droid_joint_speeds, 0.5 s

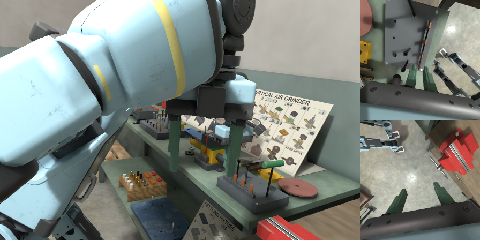R joints 153 78 -89 122 -64 115 -40, 344 -382 258, -1 -1 -100, 100 0 -1, 68. L joints 131 20 -100 101 -79 82 20, 466 42 88, 0 0 -100, -87 -50 0, 16. Torso joints 388. Base. Camera 314 -738 407, -2 97 -24, 100 3 7

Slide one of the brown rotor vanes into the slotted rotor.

[0.00, 0.00, 0.00, 0.00, 0.00, 0.00, 0.00, 0.38, -0.05, 0.00, -0.03, 0.00, -0.05, -0.04, 0.01, 0.85, 0.000, 0.000, 0.000, 0.000]
